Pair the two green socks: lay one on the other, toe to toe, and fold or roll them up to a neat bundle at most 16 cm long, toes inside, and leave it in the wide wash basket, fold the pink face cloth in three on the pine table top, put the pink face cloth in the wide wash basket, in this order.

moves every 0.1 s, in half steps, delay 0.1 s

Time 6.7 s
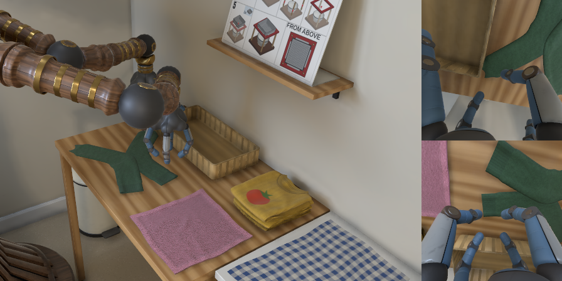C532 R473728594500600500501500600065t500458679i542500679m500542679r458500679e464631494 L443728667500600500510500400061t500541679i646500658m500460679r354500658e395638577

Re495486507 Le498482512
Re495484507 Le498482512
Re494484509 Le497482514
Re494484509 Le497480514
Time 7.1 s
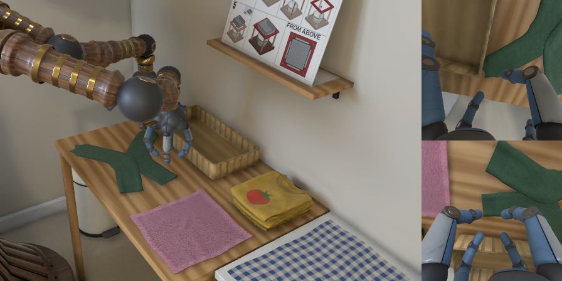C532 R473728594500600500501500600065t500458679i542500679m500542679r458500679e463627495 L443728667500600500510500400061t500541679i646500658m500460679r354500658e394634578

Re494482509 Le497482514
Re494484509 Le497484514
Re494486509 Le497482514
Re494484509 Le497482514
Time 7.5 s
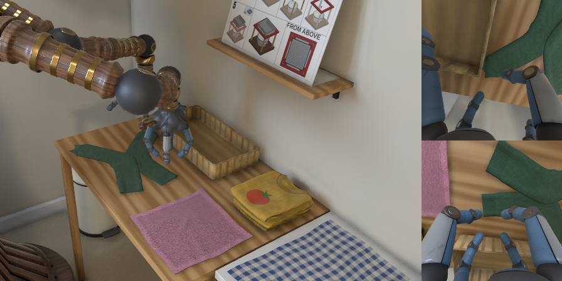C532 R473728594500600500501500600065t500458679i542500679m500542679r458500679e462623497 L443728667500600500510500400061t500541679i646500658m500460679r354500658e393629580

Re494484511 Le497484516
Re494486511 Le497482516
R496496501e494486511 Le497482516
Re494484511 Le497484516
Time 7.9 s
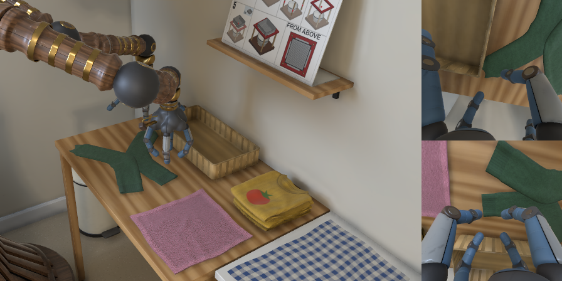C532 R473728594500600500501500600065t500458679i542500679m500542679r458500679e461619498 L443728667500600500510500400061t500541679i646500658m500460679r354500658e392625582

Re492486511 Le497484518
Re492484511 Le497482518
Re491484513 L498496502e497482518
Re491484513 Le495482517
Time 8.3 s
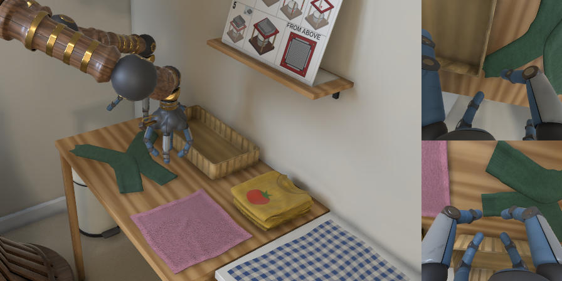C532 R473728594500600500501500600065t500458679i542500679m500542679r458500679e459615500 L443728667500600500510500400061t500541679i646500658m500460679r354500658e391621585

Re491484513 Le496480520
Re491482515 Le496480520
Re491486513 Le496484520
Re494488511 Le497488516
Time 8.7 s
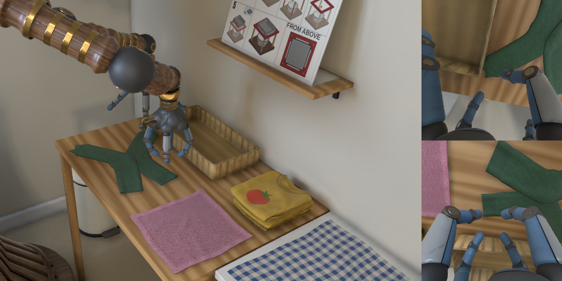C532 R473728594500600500501500600065t500458679i542500679m500542679r458500679e458611502 L443728667500600500510500400061t500541679i646500658m500460679r354500658e390616587

Re494490509 Le497488514
Re494492509 L498496500e497490514
R498496500e494492509 Le497490514
Re496494509 Le497492514
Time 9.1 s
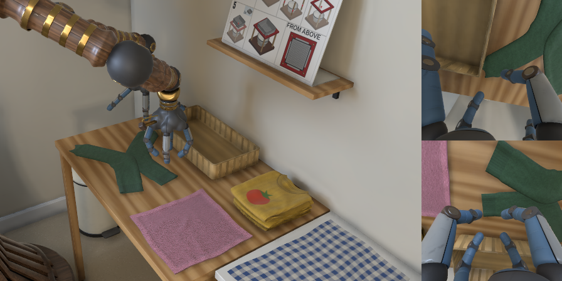C532 R473728594500600500501500600065t500458679i542500679m500542679r458500679e456609503 L443728667500600500510500400061t500541679i646500658m500460679r354500658e389613589

Re496494509 Le499494514
hold
Re497498507 Le500496512
hold
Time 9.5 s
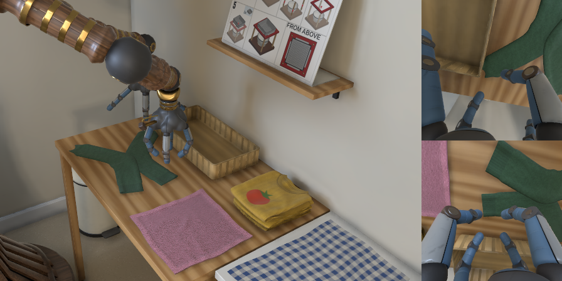C532 R473728594500600500501500600065t500458679i542500679m500542679r458500679e456607504 L443728667500600500510500400061t500541679i646500658m500460679r354500658e388612590

hold
hold
hold
hold
Le491516506
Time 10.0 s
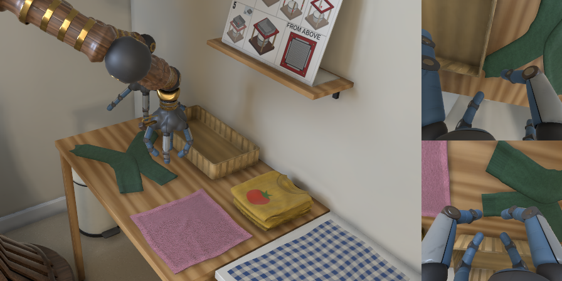C532 R473728594500600500501500600065t500458679i542500679m500542679r458500679e456607504 L443728667500600500510500400061t500541679i646500658m500460679r354500658e388612591

Le477538506
L496498501e468550508
Le466552510
Le465550514
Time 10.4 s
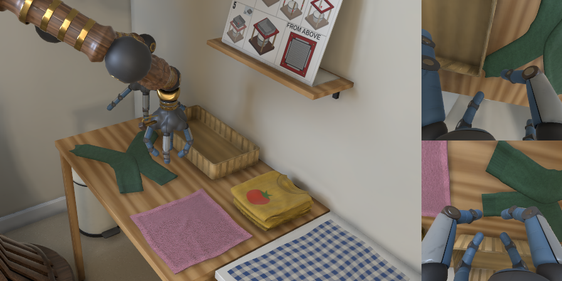C532 R473728594500600500501500600065t500458679i542500679m500542679r458500679e455607504 L443728667500600500510500400061t500541679i646500658m500460679r354500658e384618590

Le466548518
Le468544520
Le467544522
Le468542527
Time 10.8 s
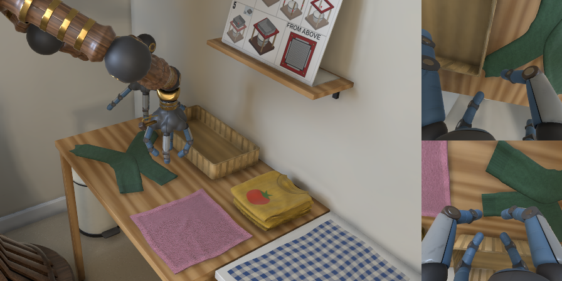C532 R473728594500600500501500600065t500458679i542500679m500542679r458500679e455607504 L443728667500600500510500400061t500541679i646500658m500460679r354500658e376629592

Le468538529
Le470534531
Le471532533
Le473530534
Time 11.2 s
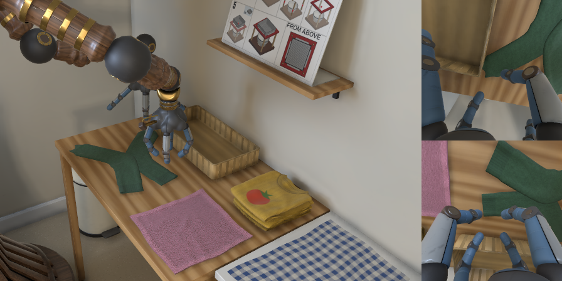C532 R473728594500600500501500600065t500458679i542500679m500542679r458500679e455607504 L443728667500600500510500400061t500541679i646500658m500460679r354500658e368638597

Le475528534
Le477526536
Le477522536
Le479518537
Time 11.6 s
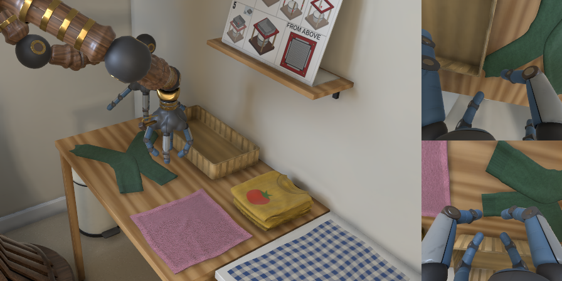C532 R473728594500600500501500600065t500458679i542500679m500542679r458500679e455607504 L443728667500600500510500400061t500541679i646500658m500460679r354500658e361645603

Le481516537
Le483514537
Le485512536
L498498500e487512534
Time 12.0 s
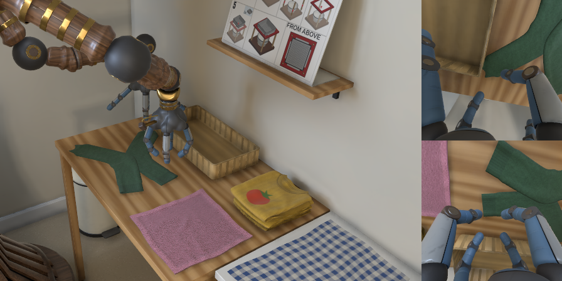C532 R473728594500600500501500600065t500458679i542500679m500542679r458500679e455607504 L443728667500600500510500400061t500541679i646500658m500460679r354500658e355649611

Le487510534
Le489508535
Le490506533
Le495502528
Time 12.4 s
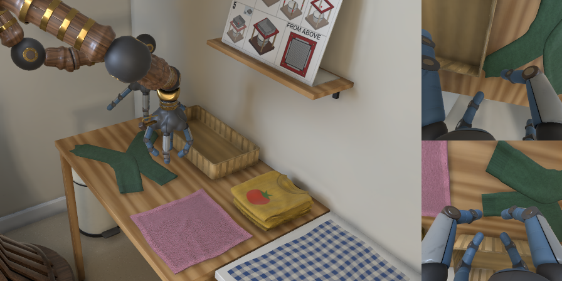C532 R473728594500600500501500600065t500458679i542500679m500542679r458500679e455607504 L444728667500600500510500400061t500541679i646500658m500460679r354500658e351653617

hold
hold
hold
Re496510501 L498498500
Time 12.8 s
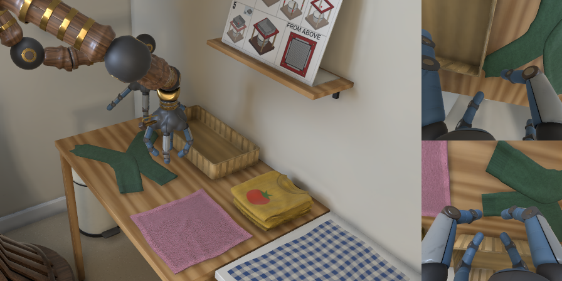C532 R473728594500600500501500600065t500458679i542500679m500542679r458500679e455607504 L443728667500600500510500400061t500541679i646500658m500460679r354500658e349653621

Re481532492
Re468552488
Re462558487
R496498501e461558491
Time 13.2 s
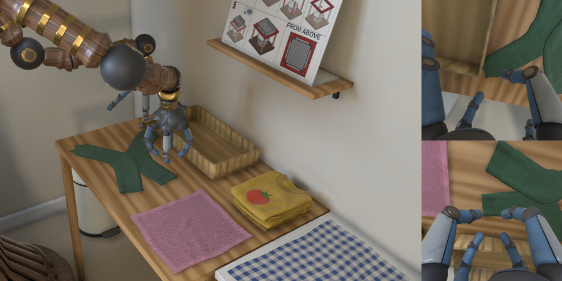C532 R473728594500600500501500600065t500458679i542500679m500542679r458500679e452613502 L444728667500600500510500400061t500541679i646500658m500460679r354500658e349653620

Re458558494
Re458556498
Re457554502
Re456552506
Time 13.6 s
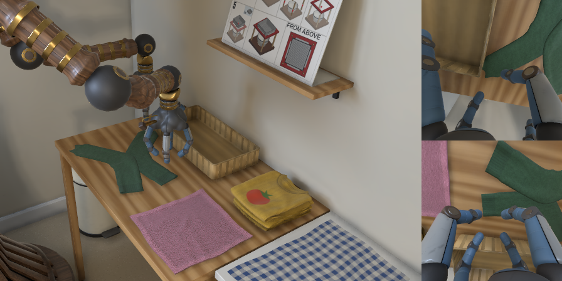C532 R473728594500600500501500600065t500458679i542500679m500542679r458500679e443625499 L443728667500600500510500400061t500541679i646500658m500460679r354500658e349653620

Re455550510
Re455548514
Re454544516
Re454542520
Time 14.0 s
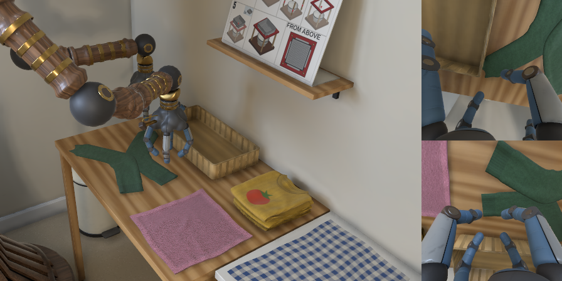C532 R473728594500600500501500600065t500458679i542500679m500542679r458500679e433636500 L443728667500600500510500400061t500541679i646500658m500460679r354500658e349654620

Re455540522
Re457538524
Re458534527
R498498502e458532529
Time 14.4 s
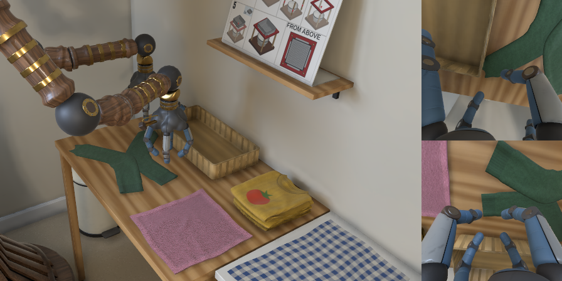C532 R473728594500600500501500600065t500458679i542500679m500542679r458500679e422646503 L443728667500600500510500400061t500541679i646500658m500460679r354500658e349653620

Re460528529
Re462526529
Re464522530
Re465520532
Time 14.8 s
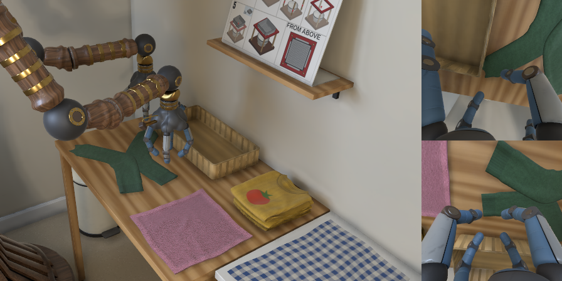C532 R473728594500600500501500600065t500458679i542500679m500542679r458500679e412652509 L443728667500600500510500400061t500541679i646500658m500460679r354500658e349653620

Re470516531
Re472514529
Re474512530
Re476510528
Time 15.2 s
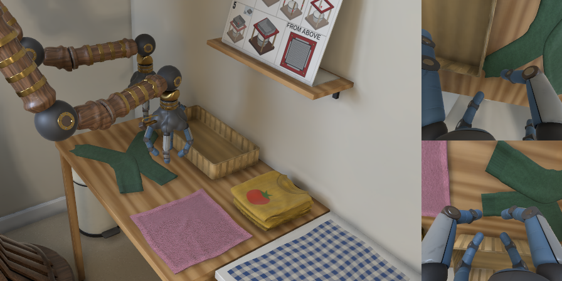C532 R473728594500600500501500600065t500458679i542500679m500542679r458500679e404657515 L443728667500600500510500400061t500541679i646500658m500460679r354500658e349653620

Re479508526
Re481506527
Re481506525
Re485504524
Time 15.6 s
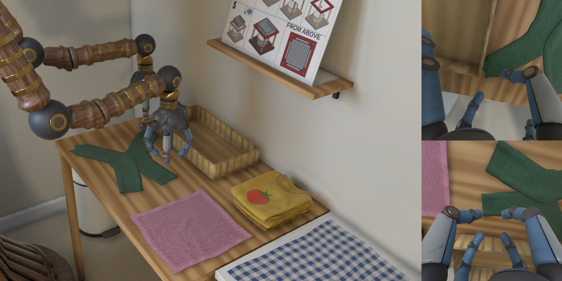C532 R473728594500600500501500600065t500458679i542500679m500542679r458500679e398659520 L443728667500600500510500400061t500541679i646500658m500460679r354500658e349653620

Re485504524
R498498500e487502524
Re488502522
Re490502520
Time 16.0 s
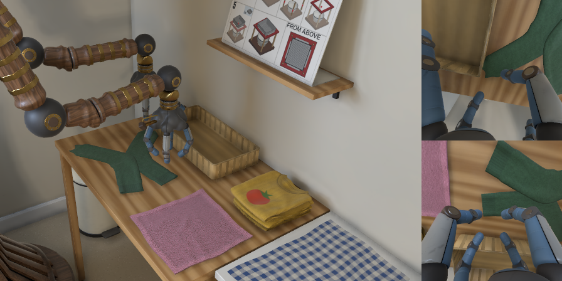C532 R473728594500600500501500600065t500458679i542500679m500542679r458500679e394661525 L443728667500600500510500400061t500541679i646500658m500460679r354500658e349653620

hold
hold
R498502500t500501499 L496502499t500499500
R498524500t500506499i495500500m500495500r505500500 L498524500500502500500t500494500m500504501
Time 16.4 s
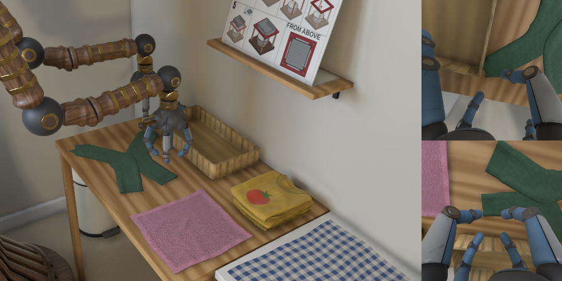C532 R473728594500600500501500600065t500458679i542500679m500542679r458500679e392661527 L443728667500600500510500400061t500541679i646500658m500460679r354500658e349653620

R498550502500498500500t500510500i490500500m500490500r510500500 L500550502
R498566502t500506498i490500497m500490497r510500497 L500566502502502500500t500495500m500505500
R500570502500498500500t500500501i499500500m500499500r501500500 L497570504502504500500t500496499m500506498r501500500
R498560500t500502501i498500501m500498501r502500501 L498560502t500490496i497500503m500514494r505500504
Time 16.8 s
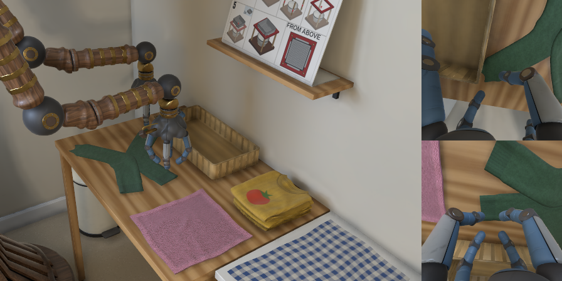C532 R472736594500600500500500600051t500465679i536500679m500536679r464500679e392661528 L444735668500600500509500400053t500535679i646500658m500463679r354500658e351653622

R496544499t500509497i488500496m500488496r512500496 L498546500t500499500i500500499m500501500r499500499
R496528499t500501500i500500501m500500501r500500501 L498528500t500503501i501500499
R496516499t500503499i496500499m500496499r504500499 L496516499i502500498
R498506500t500509496i488500494m500488494r512500494 L498506500
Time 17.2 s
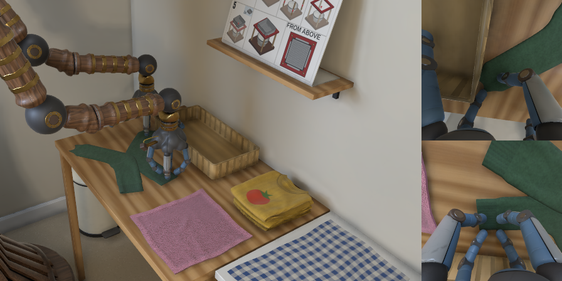C532 R473749594500600499499501600037t500471677i528500676m500528676r472500676e393660529 L444749668499600500507500400043t500531678i645500658m500469678r355500658e353651624

Rt500512494i483500491m500482491r518500491
Rt500509496i488500494m500488494r512500494 Lt500504502m500498501
Rt500501501i499500501m500499501r501500501
Rt500496503i506500504m500506504r494500504
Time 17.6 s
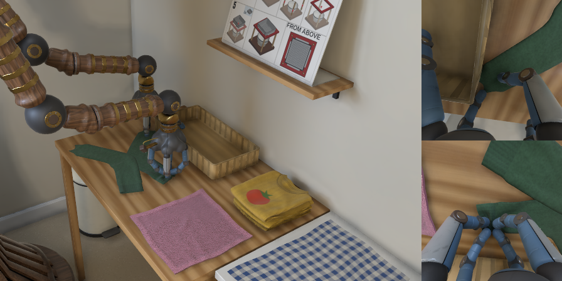C532 R473750594500600500499500600014t500481672i515500670m500514670r486500670e393660529 L444749668500600500507500400044t500531678i646500658m500468678r354500657e353651624

Rt500495504i507500505m500508505r492500505 Lt500505502m501497501
Rt500496503i506500504m500507504r493500504
Rt500496503i505500503m500506503r494500503 Lt500505503
Lt500506503m500497502
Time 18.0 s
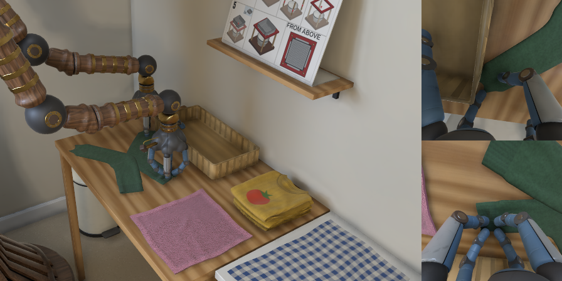C532 R473749595500600500499500600024t500478675i521500675m500521675r478500675e393660529 L444749668500600500507500400045t500532678i646500658m500467678r354500657e353651624

Rt500496502i504500502m500503502r497500502 Lm500497502
hold
Rt500496502m500502501r498500501 Lt500506502m500497501
Ri503500502r498500501 Lt500504502m500498501
R496502499t500504499i492500497m500492497r509500496 Lt500497501m500504500
R494498497t500515492i478500487m500477487r524500486 L495502493t500496500m500505500
R493498495t500524485i465500476m500465476r536500475 L496502491t500495500m500505500
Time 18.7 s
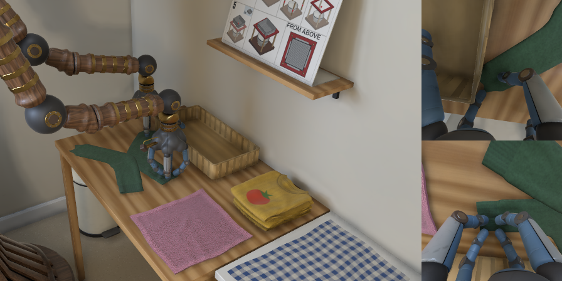C532 R473749595500600500499500600027t500477676i522500676m500523676r476500677e393660529 L444749668500600500507500400044t500532679i646500658m500468679r354500657e353651624

R493496495t500521486i471500479m500471479r529500479 L495502493t500495500m500505500
R494496497t500516490i480502485m500477483r523500484 L495500493m500505500
R494498497 L497500493t500496500m500505500
R494498497i480501485m500476483 L497502493t500496501m500505500
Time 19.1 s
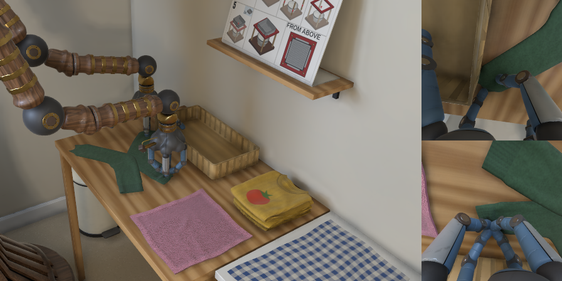C532 R472749594500600500499500600003t500487671i507499668m500510670r490500669e392661528 L444749666500600500507500400031t500525678i646500658m500474679r354500657e352652623

R495498495t500516489i479501485r524499483 L497500493t500496501m500505500
R495498495m500475482 L497500493t500496501m500505500
R494500497t500517489i478501484m500475481r524500482 L497502493t500495500m500505500
R494498497t500518488i478501483r525500481 L497502493t500495500m500505500
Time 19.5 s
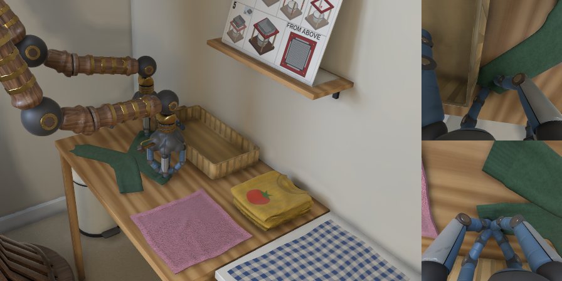C532 R471749593500600500499500600003t500487672i507499669m500510671r490500670e391661528 L444748665500600500507500400019t500519679i646500658m500480679r354500657e352652622

R495498495 L497502493t500495500m500506500
R494498497i477501483m500474481 L495502493t500496500m500506500
L495502493t500496500m500506499
Rm500474480 L497502495t500496500m500506499
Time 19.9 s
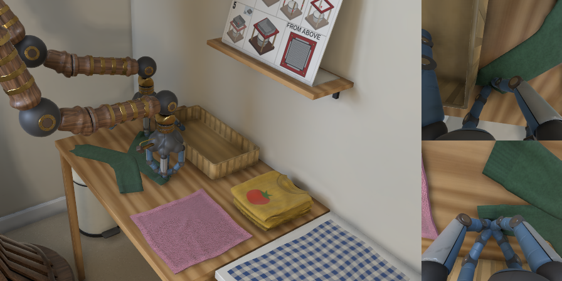C532 R470749592500600500499500600003t500488673i507499670m500510671r491500671e390662527 L444748664500600500507500400006t500512679i646500658m500486679r354500657e351652622

Rt500519487r526500480 L496502497t500496501m500506500
Ri477501481 Lt500495500
Rm500473479 Lt500498499m500504498
R498488500 Lt500484490i496500503m500524485r504500504
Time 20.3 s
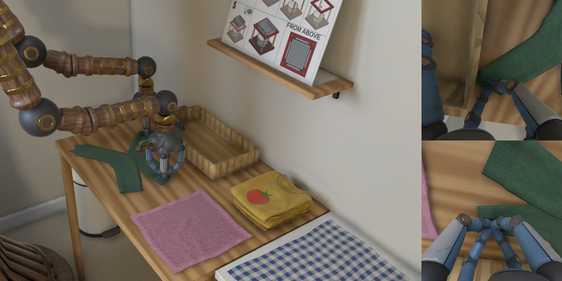C532 R470749592500600500499500600003t500488673i507499670m500510671r491500671e390662527 L444748663500600501507501400001t500509680i646500658m500489681r354500657e351652622

R498474500 Lt500472481i492500506m500539470r508500506
R498454500 L496494499t500466474i492500506m500548459
R498436500 L494478499t500466475i492500506r508500506
R498426500 L496454499i492500506r508500506
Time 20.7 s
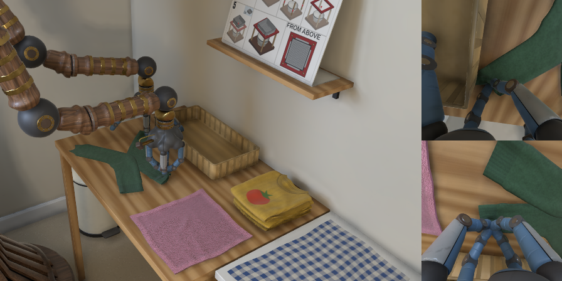C532 R470744592500600500499500600003t500488673i507499670m500510671r491500671e389662527 L444748663500600501507501400000t500509680i639500663m500489680r361500663e351652621

R498424502 L496434499i492500505r508500505
R496436501 L498426500i492500505r508500505
R496452499 L498426500i492500505r508500505
R498472500 L498436500i492500504r508500505
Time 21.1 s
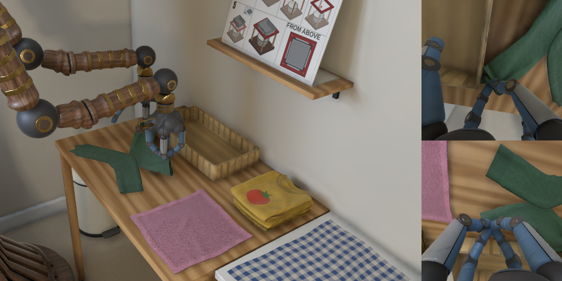C532 R470728592500600500499500600003t500488673i507499670m500510671r491500671e388662526 L444735663500600501507501400000t500509680i629500669m500489680r370500669e349654620

L498452500i492500504r509500505
L500472500i493500504r509500504
L498488500r507500503
Li495500503
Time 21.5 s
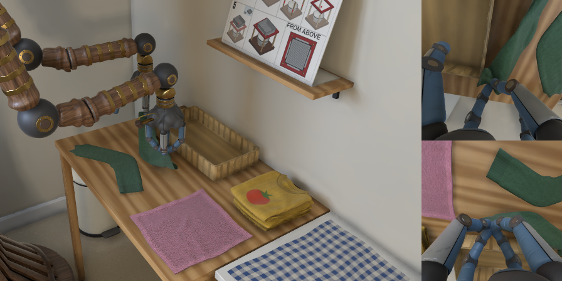C532 R470725592500600500499500600003t500488673i507499670m500510671r491500671e389662526 L444725663500600501507501400000t500509680i620500674m500489680r381500675e349654619

hold
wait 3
R498498500 L498498500
hold
hold
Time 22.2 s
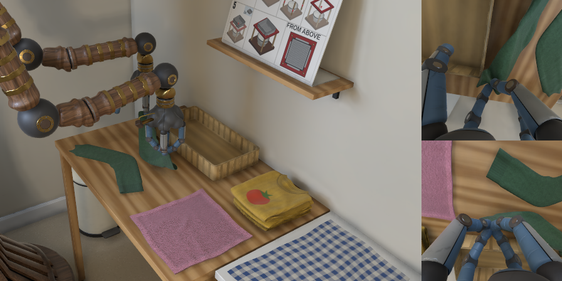C532 R470725592500600500499500600003t500488673i507499670m500510671r491500671e389662526 L444725663500600500507500400000t500509680i615500677m500489680r384500677e349654619

R498494500502500498500 L496496497500508500500
R496492499502502498500 L493492497500516498500
R494488501500504498500 L487486495502522498500
R494486501501504496500 L483484493505530497500
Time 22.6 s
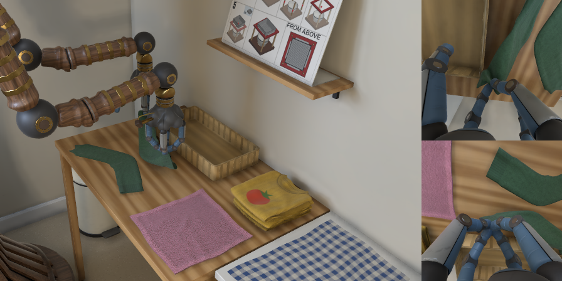C532 R470724592501600501500499600003t500488673i507499670m500510671r491500671e388662526 L443724662501600501499501400000t500509680i615500677m500489680r384500677e348654619

R494484501503506496500 L483482493505534497500
R492482500503508496500 L481482494502536498500
R493478503503508494500 L483482493502536498500
R493474505503508494500 L483484493505536497500
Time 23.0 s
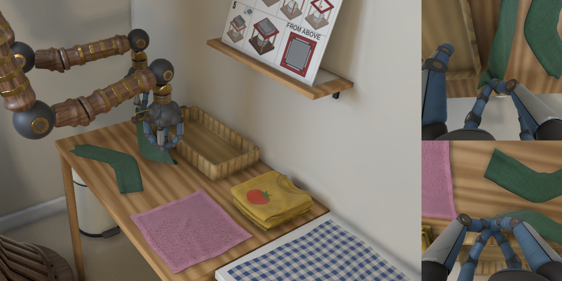C532 R469720592504600502505498600003t500488673i507499670m500510671r491500671e386663526 L440720661503600503473504404000t500509680i615500677m499489680r384500677e342657619

R491474504505510495500 L481484494505536497500
R489476504505510493500 L479484494503534496500
R489484504503510494500 L479486492502534498500
R489490506503510496500 L479488492504536499500
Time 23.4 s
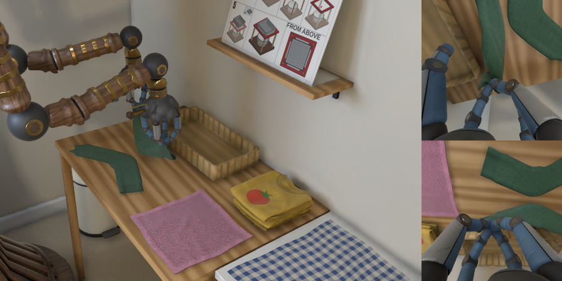C532 R468715593509599505512494599003t500488673i507499670m500510671r491500671e382664525 L437717659507600505449508415000t500508680i615500677m499489680r384500677e335660619

R491494506505512497500 L479490492504536499500
R493494505505512497500 L474490489504536499500
R491496504503512496500 L468490486504534499500
R491496504503512496500 L464494485506534499500
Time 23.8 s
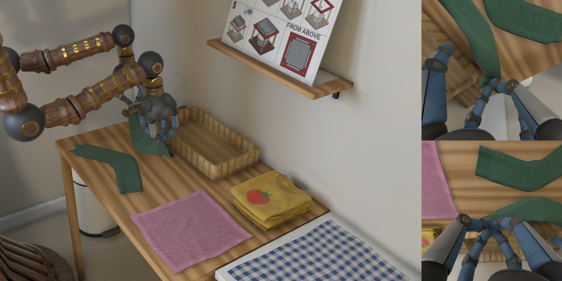C532 R466714594511599507520491598003t500488673i507499670m500510671r491500671e379665524 L433715658509599506430511430000t500508680i615500677m499490680r384500677e328663620

R491498504505512497500 L464496485506536499500
R491498506505512497500 L464498485506536501500
R491498506504512499500 L465500483506534501500
R491498506502512498500 L465500483506534501500
